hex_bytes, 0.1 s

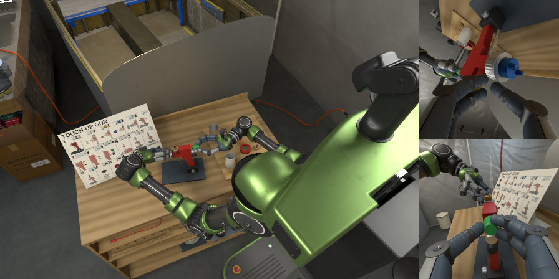R -58 983 719, -99 10 -14, -14 0 99, 9, tips 0 -14 145, 12 10 145, -12 14 146. L -208 976 690, 70 46 55, -71 35 61, 3, tips 0 11 146, 12 -10 146, -12 -9 146. Base. Camera 2066, -1 79 61, 100 1 0

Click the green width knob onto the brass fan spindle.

8017FF80D800800800FFF800800800800800800800800800800800800800800800F90800800800800800800800800800800800800
